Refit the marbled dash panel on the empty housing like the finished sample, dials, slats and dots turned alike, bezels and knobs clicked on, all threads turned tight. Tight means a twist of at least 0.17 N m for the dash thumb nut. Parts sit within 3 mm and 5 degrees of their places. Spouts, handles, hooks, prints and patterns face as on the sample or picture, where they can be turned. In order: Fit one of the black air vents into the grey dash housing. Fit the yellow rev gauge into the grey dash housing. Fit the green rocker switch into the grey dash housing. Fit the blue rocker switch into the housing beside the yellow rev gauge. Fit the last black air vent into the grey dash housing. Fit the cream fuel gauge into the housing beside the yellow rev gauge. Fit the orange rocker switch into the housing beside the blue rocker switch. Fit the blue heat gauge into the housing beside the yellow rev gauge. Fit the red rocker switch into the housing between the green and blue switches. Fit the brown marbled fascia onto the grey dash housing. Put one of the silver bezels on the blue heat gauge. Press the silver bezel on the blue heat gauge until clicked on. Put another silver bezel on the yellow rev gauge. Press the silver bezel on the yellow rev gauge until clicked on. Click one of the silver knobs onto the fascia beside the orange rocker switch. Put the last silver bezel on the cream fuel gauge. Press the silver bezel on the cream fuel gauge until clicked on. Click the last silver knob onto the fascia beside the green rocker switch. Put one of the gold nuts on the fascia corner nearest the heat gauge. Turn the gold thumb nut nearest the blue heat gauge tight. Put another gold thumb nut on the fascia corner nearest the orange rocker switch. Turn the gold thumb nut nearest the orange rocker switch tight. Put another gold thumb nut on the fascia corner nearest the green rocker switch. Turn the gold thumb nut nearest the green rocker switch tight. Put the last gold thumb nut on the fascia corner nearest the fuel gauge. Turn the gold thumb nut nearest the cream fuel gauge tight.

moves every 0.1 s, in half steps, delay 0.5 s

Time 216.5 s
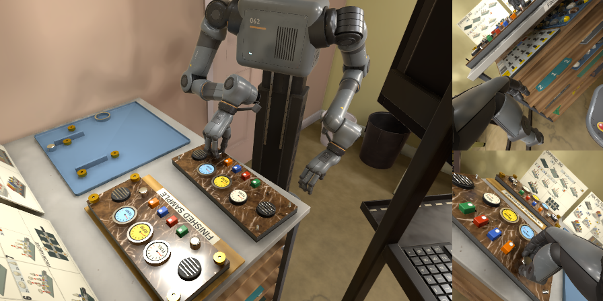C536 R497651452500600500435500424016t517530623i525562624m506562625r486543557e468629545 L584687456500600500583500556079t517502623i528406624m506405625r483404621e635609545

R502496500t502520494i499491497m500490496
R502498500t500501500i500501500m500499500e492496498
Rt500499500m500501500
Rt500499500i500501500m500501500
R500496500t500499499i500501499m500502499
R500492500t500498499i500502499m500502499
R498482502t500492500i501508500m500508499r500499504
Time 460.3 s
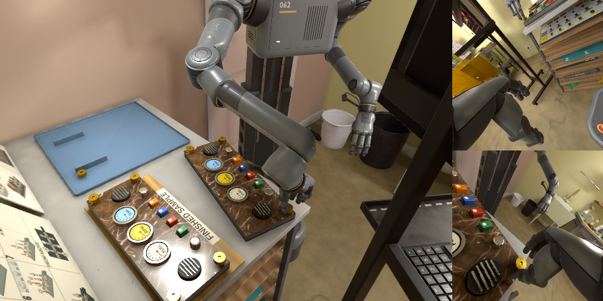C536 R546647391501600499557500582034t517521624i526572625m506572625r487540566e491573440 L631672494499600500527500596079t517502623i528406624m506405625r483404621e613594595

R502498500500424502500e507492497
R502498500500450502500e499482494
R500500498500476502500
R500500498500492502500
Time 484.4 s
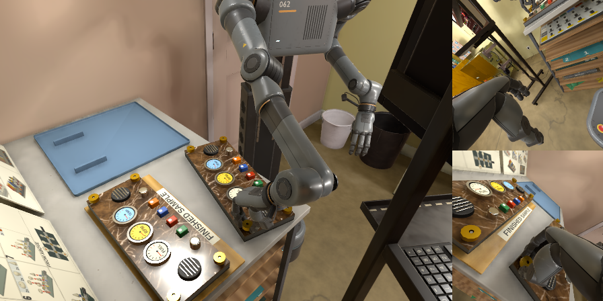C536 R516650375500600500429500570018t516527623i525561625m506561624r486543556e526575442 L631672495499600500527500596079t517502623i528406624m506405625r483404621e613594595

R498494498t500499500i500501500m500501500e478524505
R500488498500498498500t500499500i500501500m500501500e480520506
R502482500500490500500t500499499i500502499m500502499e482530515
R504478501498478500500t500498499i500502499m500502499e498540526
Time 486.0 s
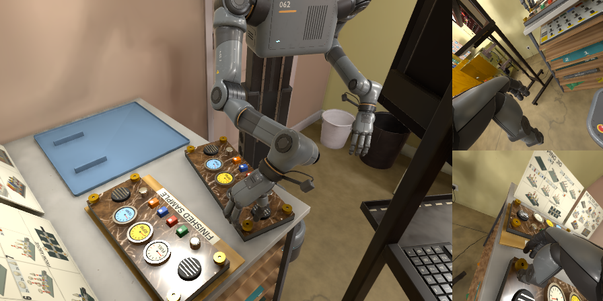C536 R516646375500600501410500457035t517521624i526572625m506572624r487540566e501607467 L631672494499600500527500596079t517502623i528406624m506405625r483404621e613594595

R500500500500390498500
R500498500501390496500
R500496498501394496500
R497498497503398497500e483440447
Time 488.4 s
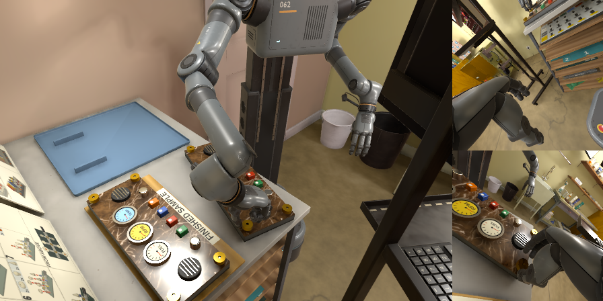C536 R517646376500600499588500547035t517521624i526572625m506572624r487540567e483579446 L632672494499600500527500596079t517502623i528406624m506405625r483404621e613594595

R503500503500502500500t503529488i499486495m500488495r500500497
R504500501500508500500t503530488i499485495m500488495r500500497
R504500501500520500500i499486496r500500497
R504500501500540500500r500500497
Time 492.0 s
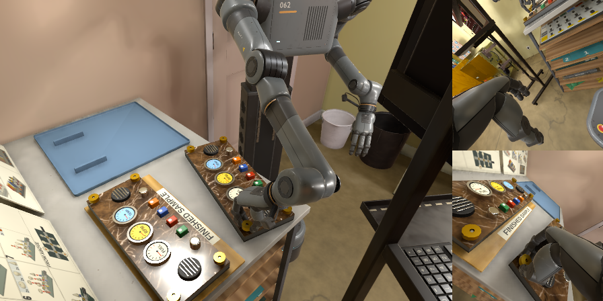C536 R517650375500600500429500570018t517530623i525565624m506564623r486543556e528573441 L632672494499600500527500596079t517502623i528406624m506405625r483404621e613594595

R500488500500496498500t500499499i500501499m500501499e479538512
R496484501500488498500t500498500i500502500m500502500e473554521
R495484503500470500500t500494500i500505500m500505500r500499502e474568533
R496492501500436500500i500504501r500498506e469588555
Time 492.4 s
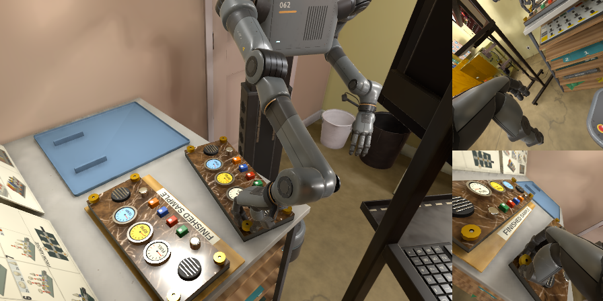C536 R517649375500600500429500570020t517529623i525566625m506565624r486543556e528573441 L631672494499600500527500596079t517502623i528406624m506405625r483404621e613594595

R496496499500410500500i500502500r500497507e450596567
R498500502500398502500t499498501r500499506
R502500502500394500500r500500504
R500502502500394500500r500500503
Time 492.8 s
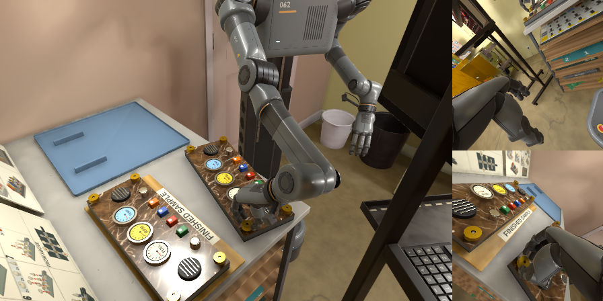C536 R517647375501600500424500565025t517527623i526569624m506568624r486543556e524581444 L631672494499600500527500596079t517502623i528406624m506405625r483404621e613594595

R500500500498394500500m500500501r500500502
R502498498498394500500
R502498498500394500500
R500500500500396498500e402494544
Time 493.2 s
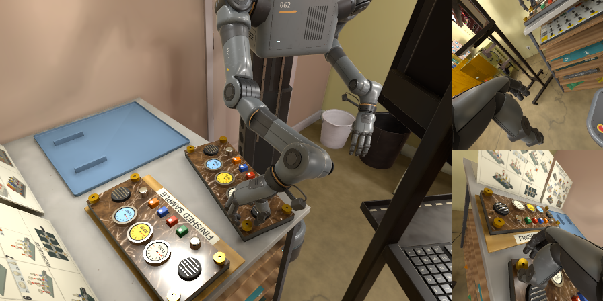C536 R516646375500600501400500505034t517522623i526572625m506572624r487540564e514599457 L632672494499600500527500596079t517502623i528406624m506405625r483404621e613594595

R498500500500396498500
R498498498498394498500
R500498498498394498500
R500496498500396498500
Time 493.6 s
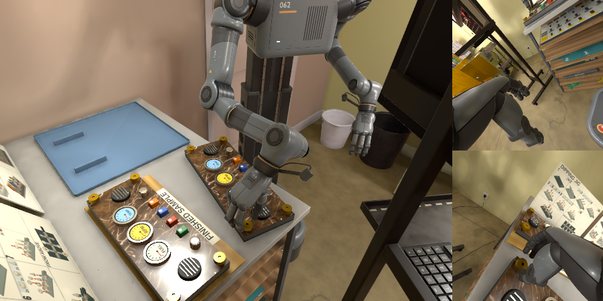C536 R517646375499600500426500432034t516522624i526572624m506572625r487540566e495608470 L631672494499600500527500596079t517502623i528406624m506405625r483404621e613594595

R501496496500396498500
R499496496501398496500
R497498495500400498500
R497498495500400498500
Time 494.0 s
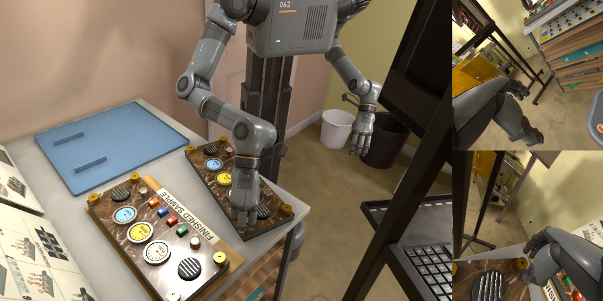C536 R517646376499600500496500400034t516522624i526572624m506572625r487540566e475605478 L631672494499600500527500596079t517502623i528406624m506405625r483404621e613594595

R499496496502400498500
R501494496503398497500
R503494497503396497500
R505496497503396497500
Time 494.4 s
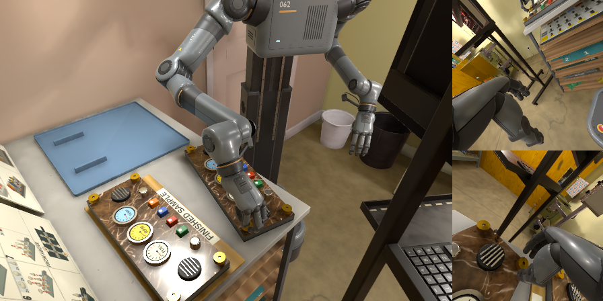C536 R517647376498600500567501426034t516522624i526572624m506572625r487540566e461593474 L631672494499600500527500596079t517502623i528406624m506405625r483404621e613594595

R505496497502398498500
R504496499502416498500
R504494499502440500500
R502494500502466500500
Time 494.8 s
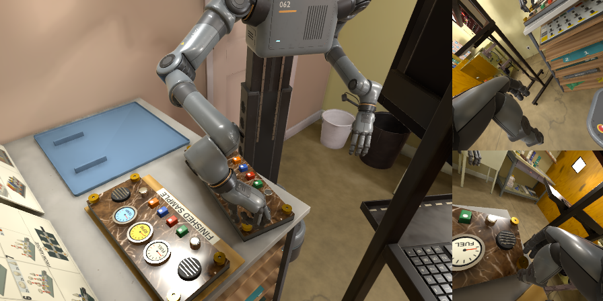C536 R516647376499600499600501492034t516522624i526572624m506572625r487540566e466584460 L631672494499600500527500596079t517502623i528406624m506405625r483404621e613594595

R500494500500486500500
hold
hold
hold
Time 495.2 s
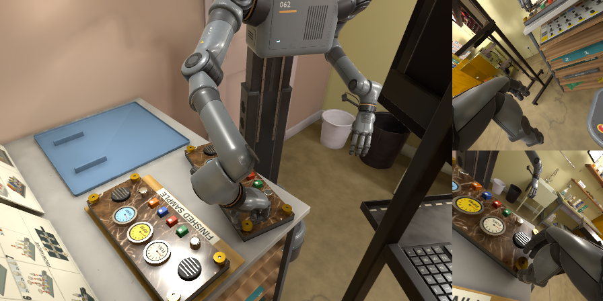C536 R516647375501600499583500555034t516522624i526572624m506572625r487540566e486577444 L632672494499600500527500596079t517502623i528406624m506405625r483404621e613594595

hold
hold
hold
R500514500t500506500i500495500m500494500
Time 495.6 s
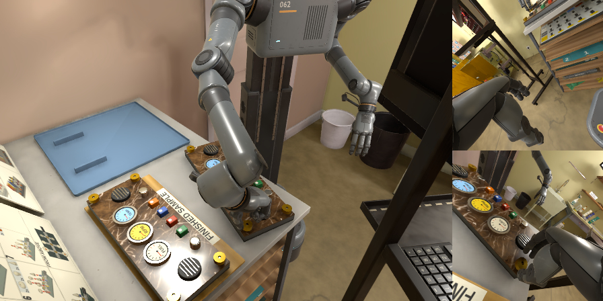C536 R516646375500600499577500564034t516522624i526572624m506572625r487540566e493574440 L631672494499600500527500596079t517502623i528406624m506405625r483404621e613594595

R500526500i499490500
R500520500t500506499i499493500m500494499
R500506500t500502500i500495500m500494500
Rt501506499i500497499m500497499
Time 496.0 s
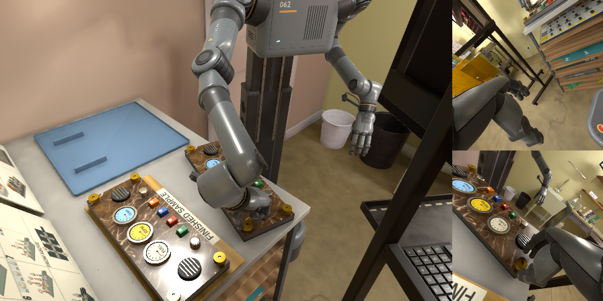C536 R517646375500600499577500564034t516522624i526572624m506572625r487540566e493574440 L632672494499600500527500596079t517502623i528406624m506405625r483404621e613594595

R500502500500502500500t502518495i499492497m500493497r500500498
R500502498500508500500t503529489i499487495m500489494r500500497
R500502498500518500500t502522493i499490497m500492496
R500500500500538500500t502523492i499488496m500490496r500500497e426524529
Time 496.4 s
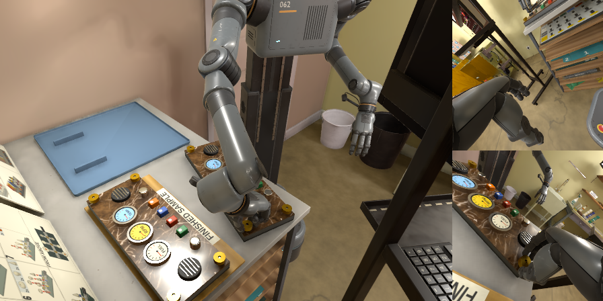C536 R516650375500600500577500564023t517526624i525565625m506565625r487540566e498573439 L632672494499600500527500596079t517502623i528406624m506405625r483404621e613594595

R500500500500558500500t503526491i499486496m500489496r500500497
R500500500500582500500t504529489i499484495m500487495
R500498498498600500500t505530488i499483494r500500497
R500498498498608500500
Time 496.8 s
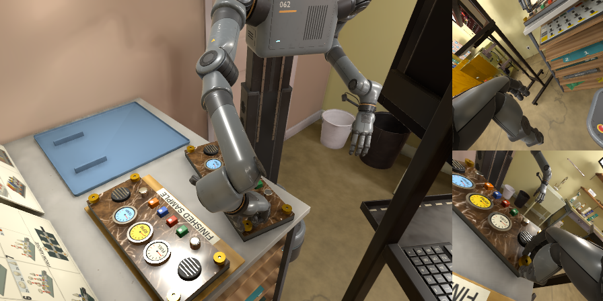C536 R516650375500600500580500560018t517529623i525564624m506563624r487540564e496574440 L631672494499600500527500596079t517502623i528406624m506405625r483404621e613594595

R500500498498608500500t504528489i499485495m500488495r500501497
R502500498498604498500t504527490e454538576
R500500498498602498500t503525491i499486496m500489496r500501498e489562575
R500498498498604498500t503524492i499487496m500490496r500501499
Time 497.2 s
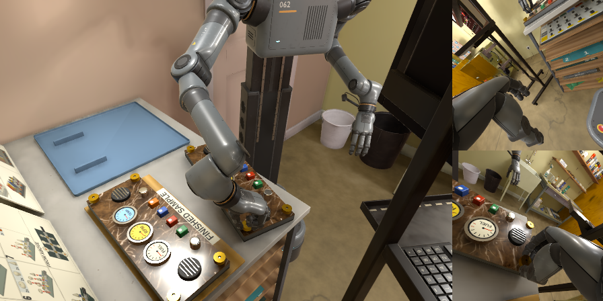C536 R516650376499600500599501515018t516529623i525564624m506563624r487540561e478581449 L631672494499600500527500596079t517502623i528406624m506405625r483404621e613594595

R500498498500606500500t503523492m500491496r500501499
R501500496500608500500t503522493i499488496r500501499e557570537
R499500496500610502500t503521493
R498500498500612502500i499489497m500492497
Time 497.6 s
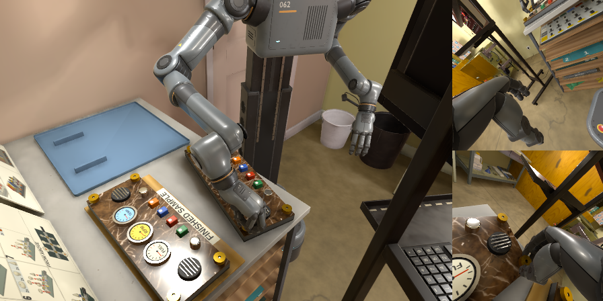C536 R517650376499600500581501441018t516529623i525564624m506563624r487541558e462587467 L631672495499600500527500596079t517502623i528406624m506405625r483404621e613594595

R498500498500612502500t503521494
R500500498500612502500t504521493
R500502498502612502500
R500502498502612500500e601488443
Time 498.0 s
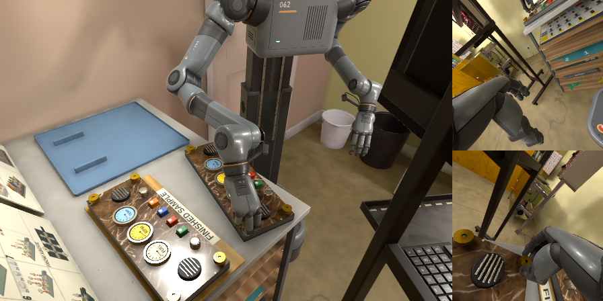C536 R517650376500600501517500401018t516529623i525564624m506563624r486542556e468601478 L631672494499600500527500596079t517502623i528406624m506405625r483404621e613594595

R500502500504612501500
R500502500503612503500e590454426
R502502500503612503500
R502502500504610501500
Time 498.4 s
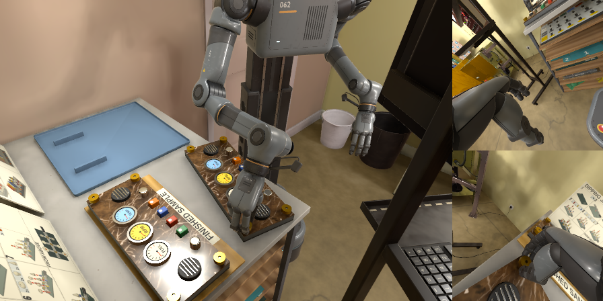C536 R517650375501600500439500421018t516528624i525564625m506562624r486543556e488611477 L632672494499600500527500596079t517502623i528406624m506405625r483404621e613594595

R504504501504606499500
R505504503504590501500
R507504504504566501500e534398438
R505502503502542498500e526414457
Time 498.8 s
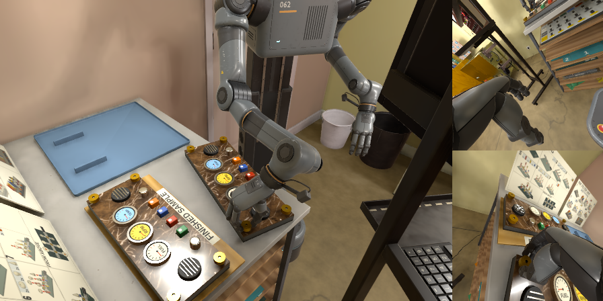C536 R516650375500600499400500492018t516528623i525563625m506562624r486543556e508606464 L632672494499600500527500596079t517502623i528406624m506405625r483404621e613594595

R501502504502522498500t503522493i499487496m500490496
Rt504523492e506482493
Ri499487495e496506501
Re498504502
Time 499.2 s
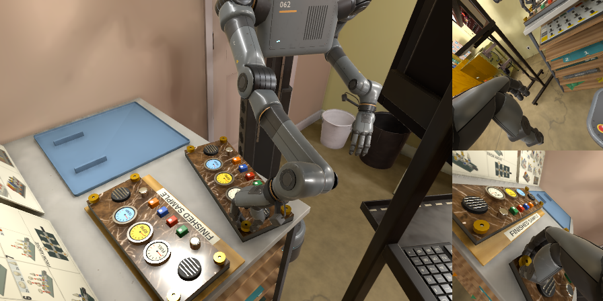C536 R516650375500600499419500559018t516529623i525564625m506563624r486543556e523587448 L632672494499600500527500596079t517502623i528406624m506405625r483404621e613594595

Re500500502
Rt503525491i499486495m500490495e502498502
Rt504526490m500489495
Rt504526491
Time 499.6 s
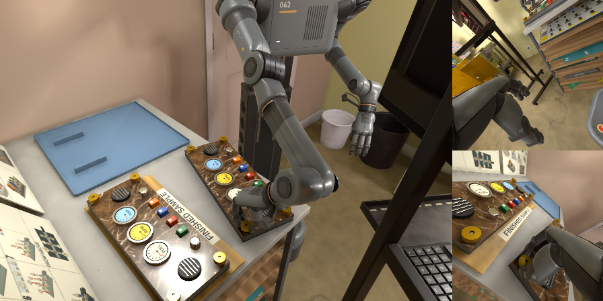C536 R516650375499600500429500570018t517529623i525564625m506563624r486543556e527575442 L632672494499600500527500596079t517502623i528406624m506405625r483404621e613594595

R503500503t502515496i499492498m500494498
R502500500t500501500i500499500m500499500
R500496498t500499500i500501500m500501500
R500492498t500499500i500501500m500501500e491506502
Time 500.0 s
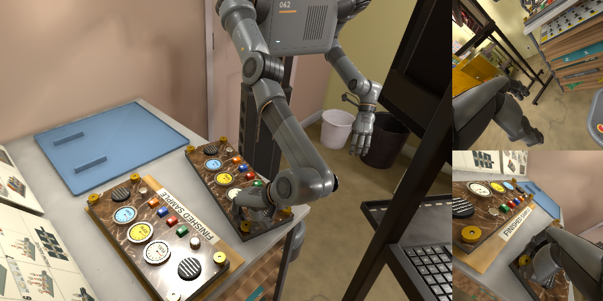C536 R516650375500600500429500570018t517529623i525564624m506562624r486543556e526575442 L631672494499600500527500596079t517502623i528406624m506405625r483404621e613594595

R500486498500494500500t500499500i500502500m500502500e483534513
R498480500500486500500t500498499i500502499m500502499e481552522
R496482501500466500500t500494500i500505500m500506499r500499503e477572538
R498492502500432500500t500495500i500504500r500498506e465594558
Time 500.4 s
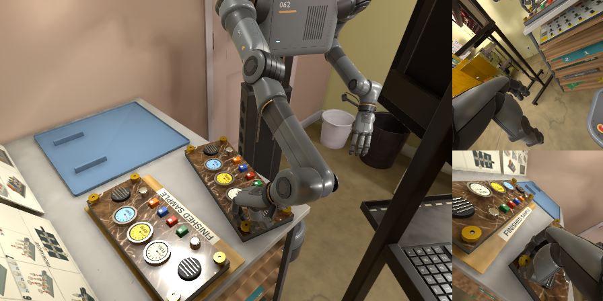C536 R516650375500600500429500570020t517528624i525565625m506563624r486543556e527574442 L631672494499600500527500596079t517502623i528406624m506405625r483404621e613594595

R500498502500404500500r500497507
R500500502500392500500r500499506
R502502502500390500500r500500504
R502502502500390500500r500501503
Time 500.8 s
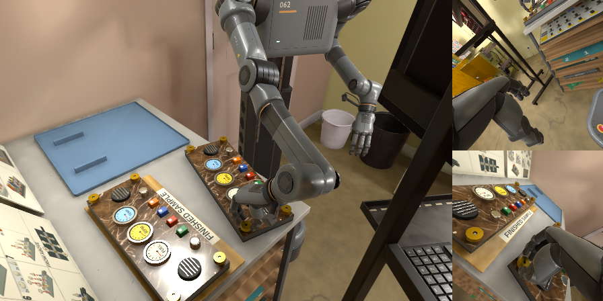C536 R516646374500600500423500564025t517526623i525568624m506566624r486543556e524580444 L631672494499600500527500596079t517502623i528406624m506405625r483404621e613594595

R500500500500390500500r500500502
R500500500500390500500
R500500500500390500500
R502500500500390498500
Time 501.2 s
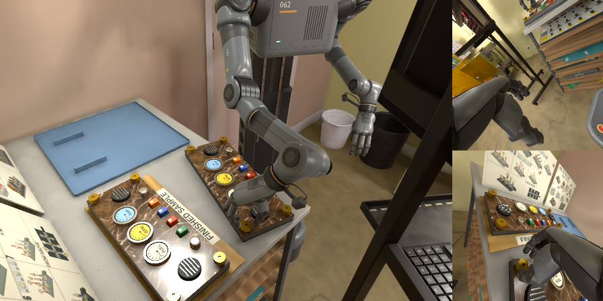C536 R516646374500600500400500499034t517522623i526572624m506572624r487540564e513600458 L632672494499600500527500596079t517502623i528406624m506405625r483404621e613594595

R500498498500390498500e401480531
R500498498498388498500
R500500498498390498500
R500500500500390498500
